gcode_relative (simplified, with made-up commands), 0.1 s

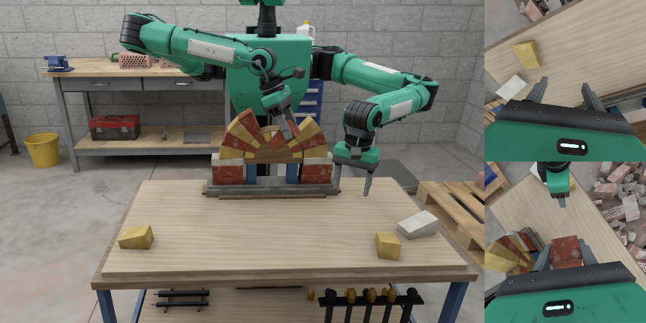R 582 21 307, 20 40 -89, 89 -45 0, 52. L 671 180 176, -2 0 -100, -55 -84 1, 70. Base. Camera 1513 -155 661, -90 4 -43, 4 100 0

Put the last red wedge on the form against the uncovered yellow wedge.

T1 G91 G1 X-17.6 Y18.4 Z11.0 A2.0 B-0.8 C5.5 S41.6
T2 G91 G1 X18.3 Y15.9 Z-11.1 A1.3 B1.8 C3.7 S69.8
